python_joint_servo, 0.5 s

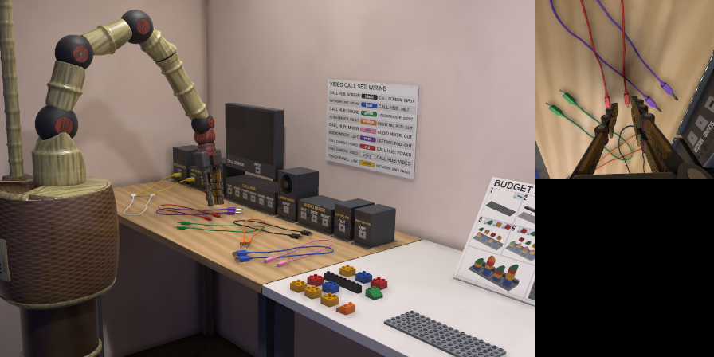R joints 5 17 41 91 -22 31 99, 566 -101 865, 2 -19 -98, 100 7 0, 26. Torso joints 245. Base. Camera -859 -1937 1451, 66 72 -21, 74 -68 0
arm.servo_j([0.092, 0.305, 0.709, 1.585, -0.380, 0.535, 1.736])
arm.gripper.move(0.026)
torso.move(0.245)
base.move(0.000, 0.000, 0.000)

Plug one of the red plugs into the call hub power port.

arm.servo_j([0.097, 0.371, 0.741, 1.546, -0.421, 0.464, 1.717])
arm.gripper.move(0.021)
